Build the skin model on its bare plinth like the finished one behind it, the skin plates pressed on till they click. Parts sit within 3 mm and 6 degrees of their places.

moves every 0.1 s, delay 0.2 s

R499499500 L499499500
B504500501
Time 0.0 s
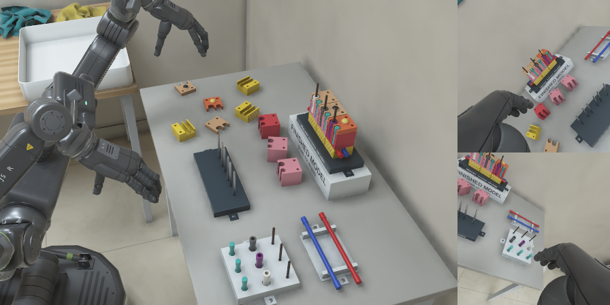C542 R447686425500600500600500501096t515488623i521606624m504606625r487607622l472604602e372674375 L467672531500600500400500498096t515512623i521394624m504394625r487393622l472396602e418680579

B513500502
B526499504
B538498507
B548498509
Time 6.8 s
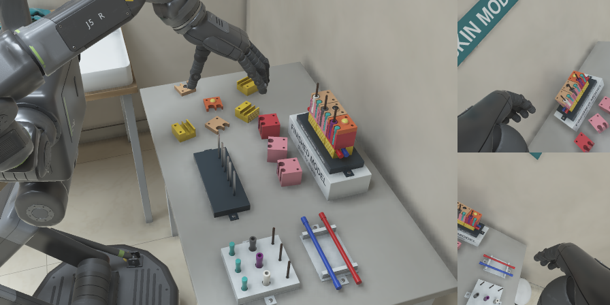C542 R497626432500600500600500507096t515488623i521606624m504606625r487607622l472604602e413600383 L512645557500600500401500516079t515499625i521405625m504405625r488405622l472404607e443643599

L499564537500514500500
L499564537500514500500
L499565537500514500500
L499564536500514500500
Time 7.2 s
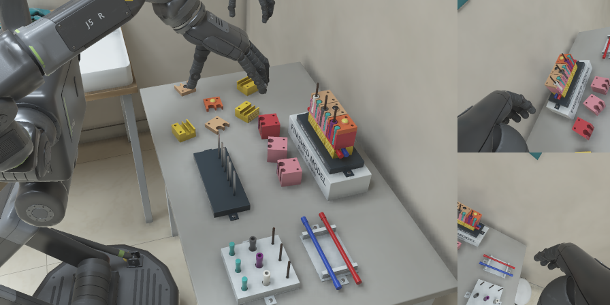C542 R497626432500600500600500507096t515488623i521606624m504606625r487607622l472604602e413600383 L512670571500600500406500534079t515500625i521406625m504406625r488405622l472405607e432660610

L500565536500514500500
L500564536500514500500
L500565536500514499500
L499565537501514499500
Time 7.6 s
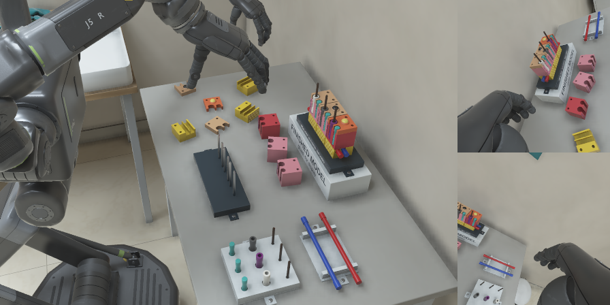C542 R497626432500600500600500507096t515488623i521606624m504606625r487607622l472604602e413600383 L512698586500600500415500553079t515500625i521406625m504406625r488405622l472405607e420672616

L499565536501513499500e499515499
L499564535501513500500
L500562534501513500500
L500557531500513500500
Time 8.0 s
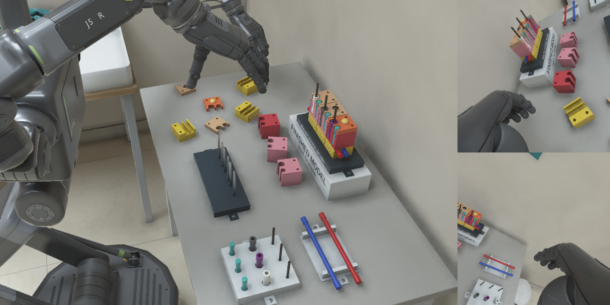C542 R497626432500600500600500507096t515488623i521606624m504606625r487607622l472604602e413600383 L512724601500600500426500567079t515500625i521406625m504406625r488405622l472405607e419679616

L500543523500510499500
L499529514501506499500
L499513506
L499504502501501500500
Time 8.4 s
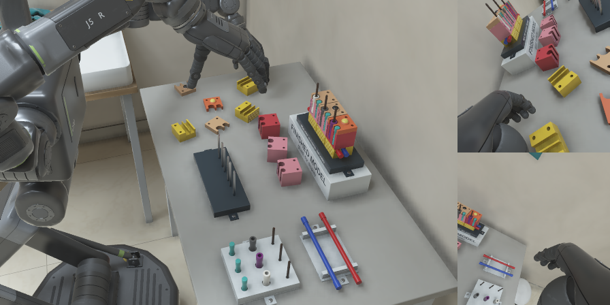C542 R498626432500600500600500507096t515488623i521606624m504606625r487607622l472604602e413600383 L512742610500600499436501577079t515500625i521406625m504406625r488405622l472405607e425686611

hold
hold
hold
hold
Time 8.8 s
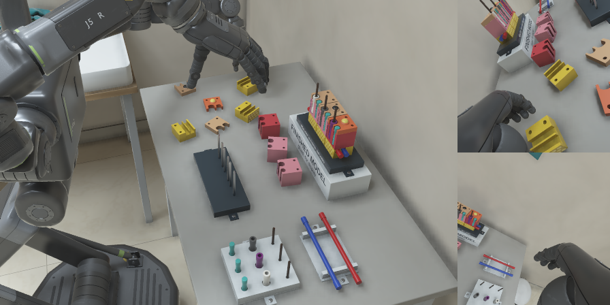C542 R497626432500600500600500507096t515488623i521606624m504606625r487607622l472604602e413600383 L512743611500600500436500577079t515500625i521406625m504406625r488405622l472405607e426686611

hold
L500496499
hold
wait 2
L503501496t500498500i500503500m500503500r500503500l500502501
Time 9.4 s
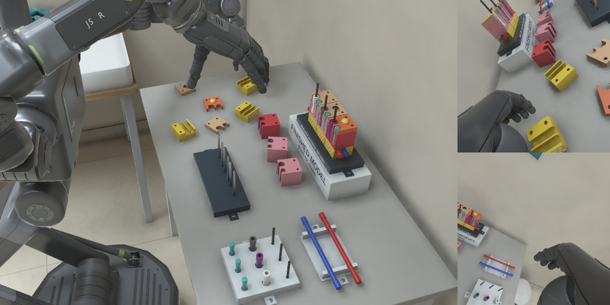C542 R497626432500600500600500507096t515488623i521606624m504606625r487607622l472604602e413600383 L512743611500600500436500577079t515500625i521406625m504406625r488405622l472405607e426686611

L505505495t500493500i500508500m500508500r500508500l500507502
L505511495t500489500i500512500m500512500r500512500l500511502
L502516498t500489500i500512500m500512500r500512500l500511501
L500518498t500490500i500512500m500512500r500512500l500511500
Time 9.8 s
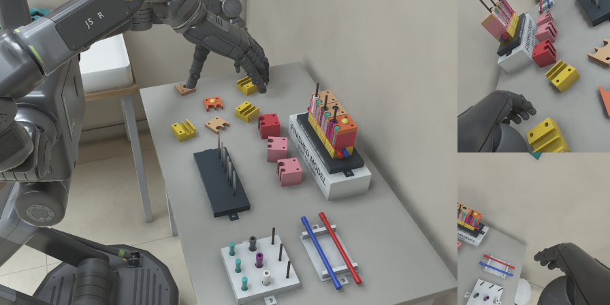C542 R497626432500600500600500507096t515488623i521606624m504606625r487607622l472604602e413600383 L513744610500600500436500577069t515496625i521411625m504411625r488411622l472410609e427687610

R499499499 L500517499t500491500i500505500m500505500r500505500l500505500
L499511499t500498500i500501500r500505500l500504500
L499509500501500501500t500496500i500502500r500504500l500503500
L499506500t501492499i500505499m500503499r500501500
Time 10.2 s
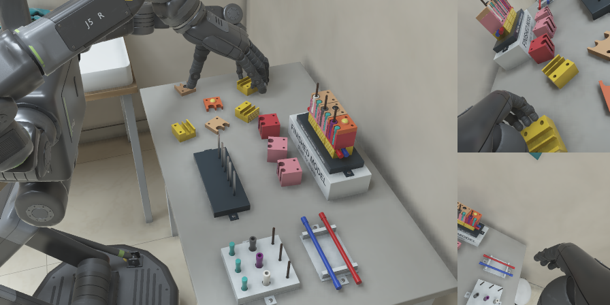C542 R497626432500600500600500507096t515488623i521606624m504606625r487607622l472604602e413600383 L514750610501600500436501577053t515489625i521421625m504421625r488423622l472422609e429690608

Lt501490499
Lt500488499i500506500m500503500l500502500
L499500500t500487499i500506500m500503500
L499494500t500486499i500507500
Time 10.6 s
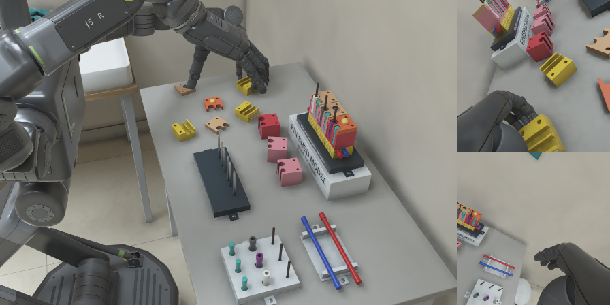C542 R497626432500600500600500507096t515488623i521606624m504606625r487607622l472604602e413600383 L514751610500600500436500577052t515489624i521422625m504421625r487422622l472425609e429690608

L499486497t501485498i500508499m500504499
L497474485500496500500
L494465469500491500500t501483498i499509499m500505499r500503499e474482518
L490463453500486500500t501482498
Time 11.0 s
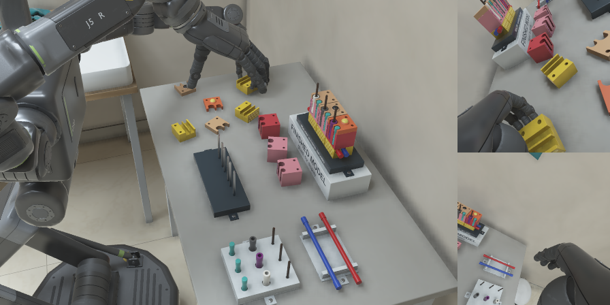C542 R498626432500600500600500507096t515488623i521606624m504606625r487607622l472604602e413600383 L513747608500600500435500576051t515488624i521422626m504422625r487422622l472426609e427688610

L488465442500484500500
L487470434500482500500
L487473432499481500500
L487476431499481500500
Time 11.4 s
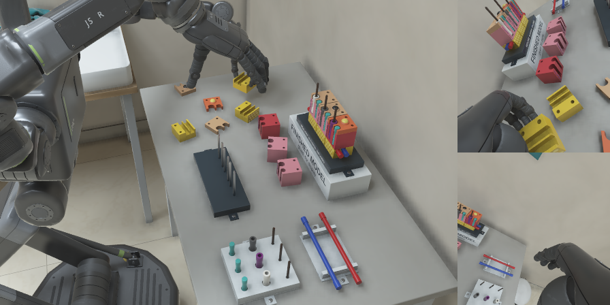C542 R497626432500600500600500507096t515488623i521606624m504606625r487607622l472604602e413599383 L510736592500600501423499564051t516488624i521422626m504422625r487422621l472426609e418683615

L487478431499481500500t499482498i500510499
L487480430499481500500
L488482429499480500500
L487484430499480501500e537508482
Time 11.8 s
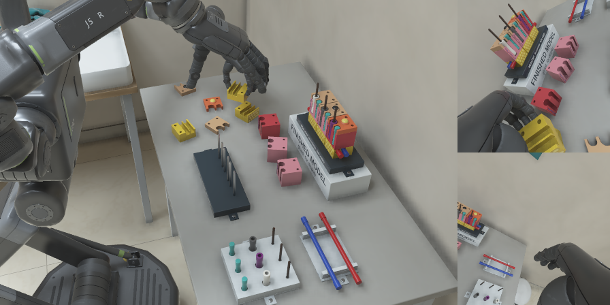C542 R497626432500600500600500507096t515488623i521606624m504606625r487607622l472604602e413599383 L505727566500600501410500543051t516488624i521422626m504422625r487422621l472426609e416680617

L487485430500480501500e547509474
L488486431500480500500e554510465
L488488430500479500500e559513454
L487490430500479500500e560512444
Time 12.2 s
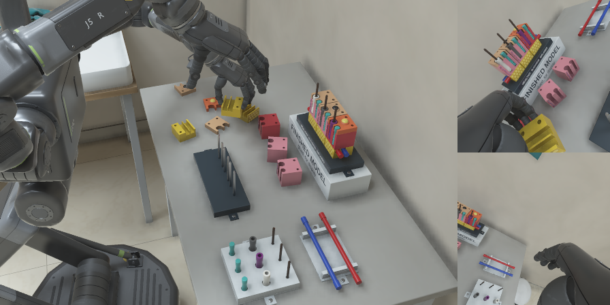C542 R497626432500600500600500507096t515488623i521606624m504606625r487607622l472604602e413599383 L500721537500600500401500516051t515488625i521422626m504422625r487422621l472426609e434684607

L486492430500480500500e558510434
L487496434500481500500e551507431
L488500441500483500500e543496435
L491503456500487500500e530487451
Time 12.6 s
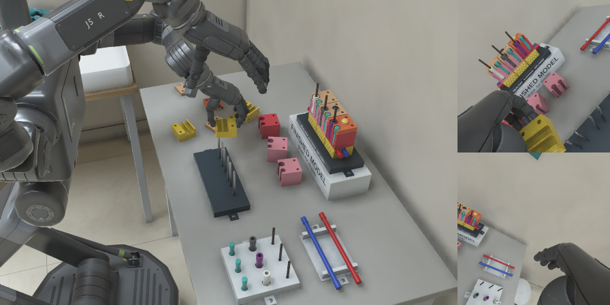C542 R497626431500600500600500507096t515488623i521606624m504606625r487607622l472604602e413599383 L495718510500600500401500489051t515488625i521422626m504422625r487422621l472426609e455688584

L494505473500492500500e518485469
L497504488500496500500e508491485
Le503497494
L499499501
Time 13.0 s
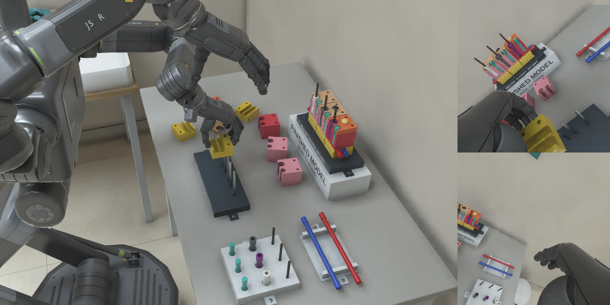C542 R497626431500600500600500507096t515488623i521606624m504606625r487607622l472604602e413599383 L493720497500600500403500477051t515488625i521422626m504422625r487422621l472426609e463684571

hold
hold
hold
hold
L499500502
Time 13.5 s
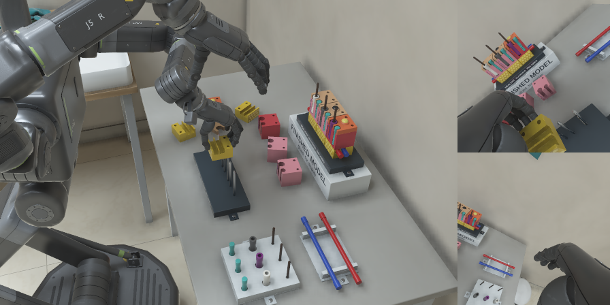C542 R497626431500600500600500507096t515488623i521606624m504606625r487607622l472604602e413599383 L493720497500600500403500476051t515488625i521422626m504422625r487422621l472426609e464684569

hold
hold
L499499501500499500500
hold
hold
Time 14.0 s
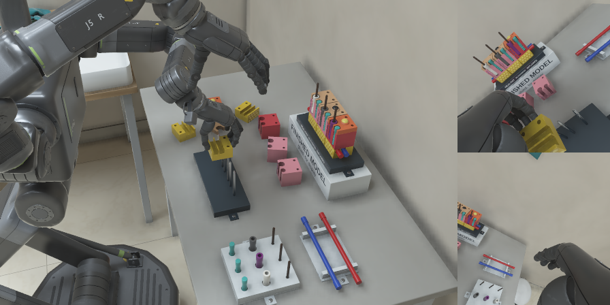C542 R497626431500600500600500507096t515488623i521606624m504606625r487607622l472604602e413599383 L493720497500600500403500476051t515488625i521422626m504422625r487422621l472426609e464684570

L499500501502500500500e502494499
L499502502503500499500e503490498
L499506502503500499500e503490498
L499511502e501496500
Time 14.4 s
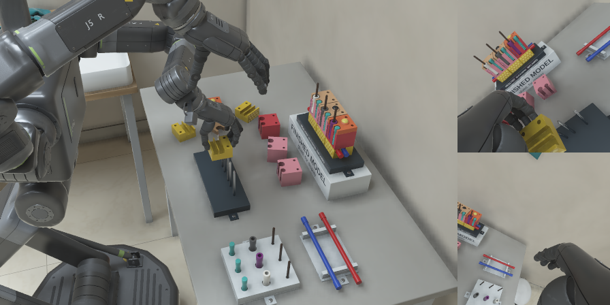C542 R497626431500600500600500507096t515488623i521606624m504606625r487607622l472604602e413599383 L492721498500600502403501475051t515488625i521422626m504422625r487422621l472426609e465682569

L500519501e499504500
L500528501e497512501
L499534501e495518500
L499534501e495518500
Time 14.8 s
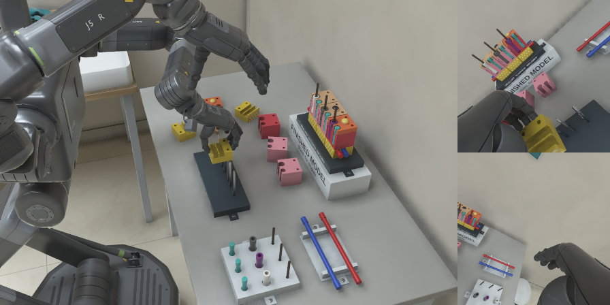C542 R497626431500600500600500507096t515488623i521606624m504606625r487607622l472604602e413600383 L493726498501600504403502475051t515488625i521422626m504422625r487422621l472426609e464683569

L499534501e495517499
L499533501e495516499
L499524501
L499514501
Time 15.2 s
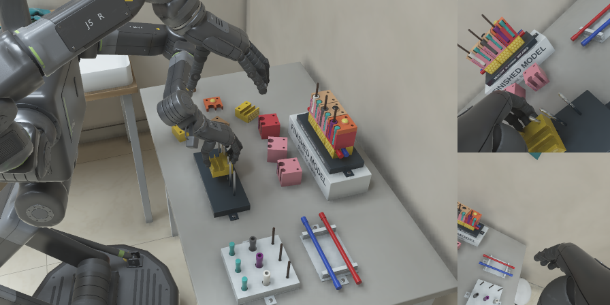C542 R497626431500600500600500507096t515488623i521606624m504606625r487607622l472604602e413599383 L492740498501600504403502475051t515488625i521422626m504422625r487422621l472426609e463689569

L499505501
hold
hold
hold
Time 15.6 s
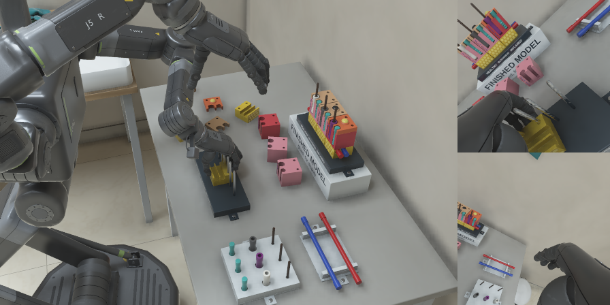C542 R497626431500600500600500507096t515488623i521606624m504606625r487607622l472604602e413599383 L492745498501600503403502476051t515488625i521422626m504422625r487422621l472426609e462691569

Lt499491499i500505499m500503499r500501500
L499500501t500499500i500500501m500500501r500500501
L499499501t500501500i500499500m500499500r500499500l500499500
L499497501t500501500i500498500m500498500r500498500l500498500
L499490501t500502500i500498500m500498500r500498499l500497500
L500481501t500503500i500497500m500497500r500497500l500496500
L500465500t500507500i500492500m500492500r500491500l500488500
L500454501t500511500i500487500m500487500r500486501l501484499e507476500
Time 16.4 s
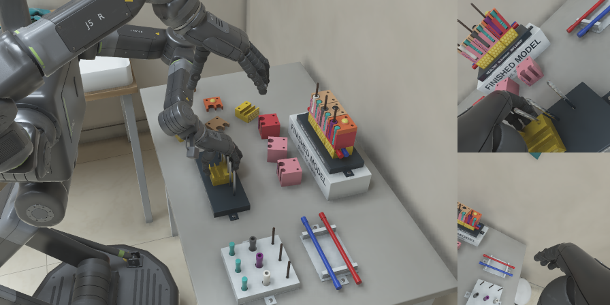C542 R497626431500600500600500507096t515488623i521606624m504606625r487607622l472604602e413599383 L492743498501600503403502475056t515490625i521419626m504419626r487420621l472424609e462690569

L500450503500501500500t500508500r500488500l501487498e506473503
L501458509500503500500i500495499e502476510
L505472524500508500500l500496499e491481530
L510483541499514500500
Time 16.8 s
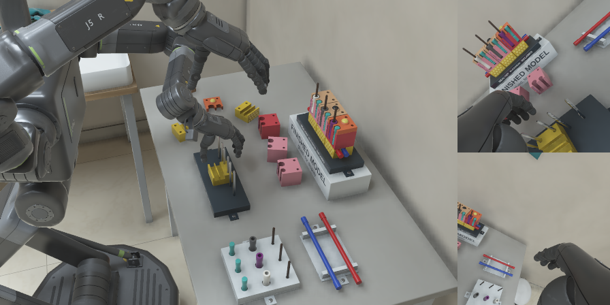C542 R497626431500600500600500507096t515488623i521606624m504606625r487607622l472604602e413599383 L493727498501600503403502476079t515500625i521406626m504407626r487406622l473407608e464681571

L513495557499520501500
L515503566499524501500
L516511570499526501500
L516515568499526500500e438492557
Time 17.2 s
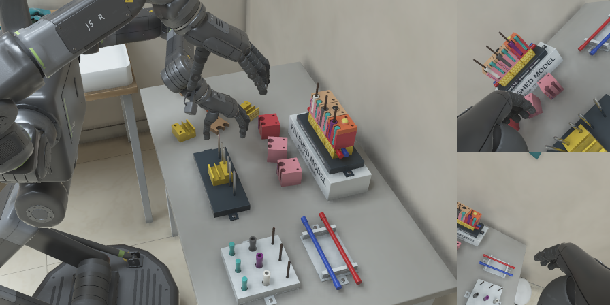C542 R497626431500600500600500507096t515488623i521606624m504606625r487607622l472604602e413600383 L496721511501600503400501492080t515501625i521406625m504406626r487405621l473406607e457678586

L516518567499525500500
L516519567499525500500
L516521565499525500500
L516522564499524499500
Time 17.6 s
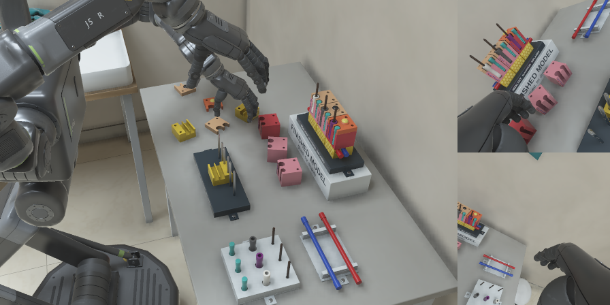C542 R497626432500600500600500507096t515488623i521606624m504606625r487607622l472604602e413599383 L503728540500600502404500529080t515501625i521406625m504406626r487405621l473406607e430675611

L515524559499522499500
L514524555499521500500
L511520540500516500500
L507515525500511499500
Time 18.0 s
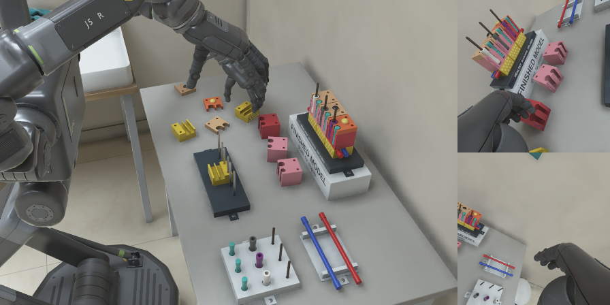C542 R497626432500600500600500507096t515488623i521606624m504606625r487607622l472604602e413599383 L509737564500600500418500557080t515501625i521406625m504406626r487405621l473406607e422676615

L502508510
L500503504
hold
hold
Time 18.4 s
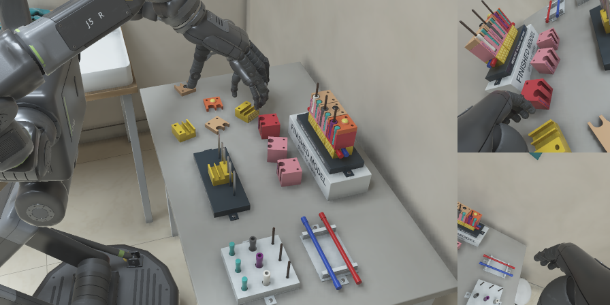C542 R497626432500600500600500507096t515488623i521606624m504606625r487607622l472604602e413599383 L511743574500600500426501567080t515501625i521406625m504406626r487405621l473406607e423678614

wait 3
L500498498
hold
L500499498
hold
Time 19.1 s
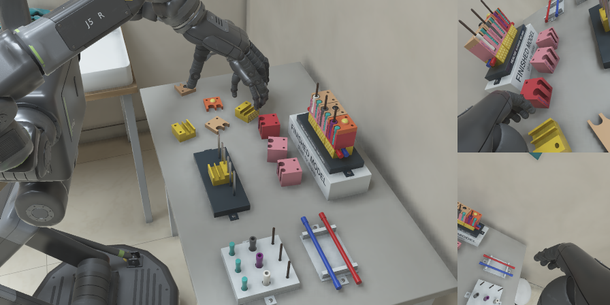C542 R497626432500600500600500507096t515488623i521606624m504606625r487607622l472604602e413599383 L511743574501600500425501567080t515501625i521406625m504406626r487405621l473406607e423678614

hold
hold
L500509499500501501500t500496500i500506500m500504500r500506500l500505502
L500519499t500490500i500511500m500510500r500511500l500511502
L499524499t500489500i500513500m500512500r500513500l500512501
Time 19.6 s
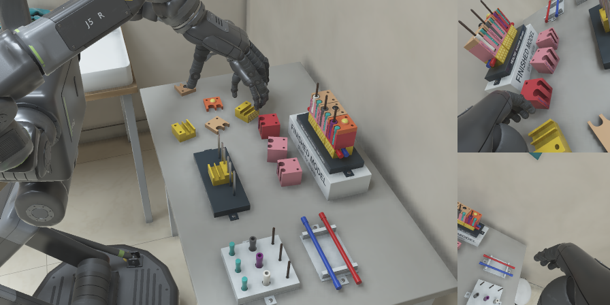C542 R497626432500600500600500507096t515488623i521606624m504606625r487607622l472604602e413599383 L511743573501600500426501567079t515501625i521406625m504406626r487405621l473406607e423679614

L499520500t500489500i500512500m500512500r500512500l500511500
L500511500t500490500i500505500m500511500r500505500l500503500
L500504500t500491500i500501500m500506500r500505500l500503500
Lt500499500i500501500m500500499r501500500l500503500e502497500
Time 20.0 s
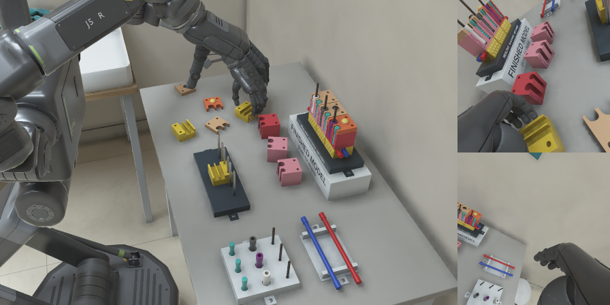C542 R497626432500600500600500507096t515488623i521606624m504606625r487607622l472604602e413599383 L511751573500600500426500567054t515489625i521421625m504420626r487420621l473421609e424682613

Lt500492499i500505500m500502499r500501500
Lt501486498i500509499m500504499r500502500
L499499500t501483498i500509499m500505499
L499493499500501500500t501482498i500511499m500507499l500502500
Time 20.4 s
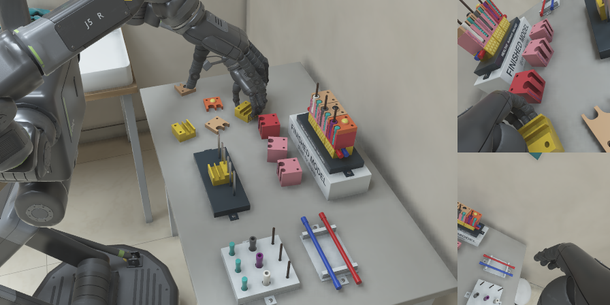C542 R497626432500600500600500507096t515488623i521606624m504606625r487607622l472604602e413600383 L511751573500600500426500567052t515488624i521421625m504421625r487421621l473424609e425681613

L499484498500502500500t500482498l500503500
L497473492500508500500r500502500
L494467484500515500500
L491465476500523500500
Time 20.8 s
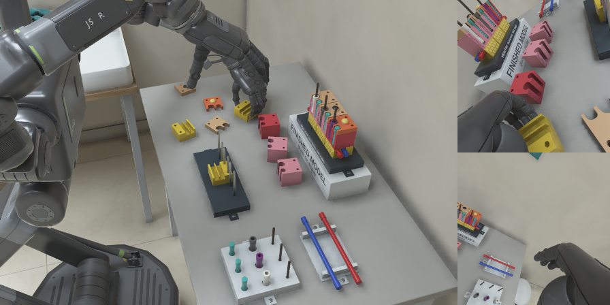C542 R497626432500600500600500507096t515488623i521606624m504606625r487607622l472604602e413600383 L511749573500600500427500568051t516488624i521422626m504422625r487421622l473425609e424680613

L489467471500528500500
L487471469500531500500
L487475468500532500500e518495491
L487478468500533500500e522495488
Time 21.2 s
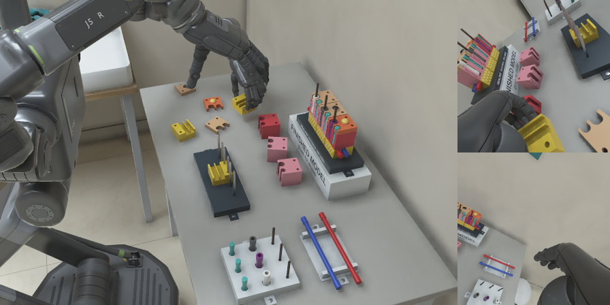C542 R497626432500600500600500507096t515488623i521606624m504606625r487607622l472604602e413600383 L508736564500600500452500588051t515488624i521422626m504422625r487422622l473427609e427678612

L487479468500533500500e524496486
L486481468500533501500e524498484
L486482467500533501500e526498482
L486484467499533500500e527497480
